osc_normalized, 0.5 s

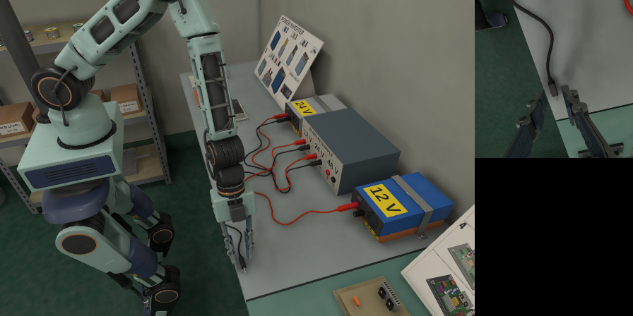R 351 -313 45, -1 -26 -97, 100 1 -1, 30. Base. Camera 267 -780 731, 16 76 -63, 96 -25 -7

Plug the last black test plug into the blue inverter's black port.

[-0.002, 0.003, -0.113, 0.000, 0.000, 0.000, 0.57, 0.000, 0.000, 0.000]
